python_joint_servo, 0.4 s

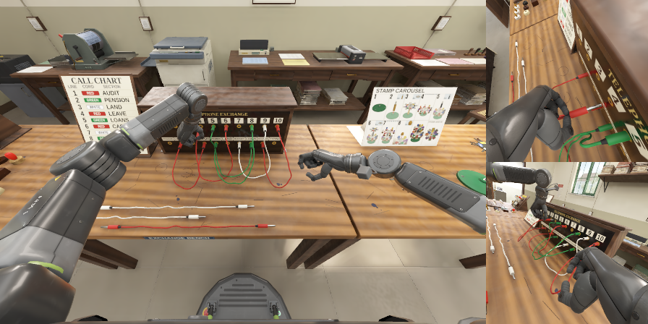R joints 48 71 -59 105 119 -32 -26, 455 -218 156, 1 53 -85, 77 54 34, 7, tips 17 31 106, 18 63 108, 7 44 74, -10 41 66, -21 39 60. L joints 78 24 -69 69 53 -104 142, 612 189 171, 28 -32 -90, 13 -92 37, 0, tips 16 -37 106, 19 -53 108, 7 -45 63, -10 -43 56, -22 -42 51. Torso joints 320. Base. Head 0 46. Camera 84 -1 611, 68 0 -73, 0 -100 0
right.servo_j([0.835, 1.231, -1.029, 1.836, 2.085, -0.567, -0.458])
right.gripper.move(0.007)
right.move_thumb(0.017, 0.031, 0.106)
right.move_index(0.018, 0.063, 0.108)
right.move_middle(0.007, 0.044, 0.074)
right.move_ring(-0.010, 0.041, 0.066)
right.move_little(-0.021, 0.039, 0.060)
left.servo_j([1.361, 0.412, -1.198, 1.200, 0.932, -1.819, 2.483])
left.gripper.move(0.000)
left.move_thumb(0.016, -0.037, 0.106)
left.move_index(0.019, -0.053, 0.108)
left.move_middle(0.007, -0.045, 0.063)
left.move_ring(-0.010, -0.043, 0.056)
left.move_little(-0.022, -0.042, 0.051)
torso.move(0.320)
base.move(0.000, 0.000, 0.000)
head.move(0.001, 0.800)

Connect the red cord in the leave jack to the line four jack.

right.servo_j([0.835, 1.231, -1.029, 1.837, 2.084, -0.567, -0.458])
right.gripper.move(0.008)
left.servo_j([1.402, 0.332, -1.193, 0.990, 0.974, -1.841, 2.358])
left.move_thumb(0.018, -0.044, 0.102)
left.move_index(0.020, -0.046, 0.104)
left.move_little(-0.022, -0.042, 0.052)
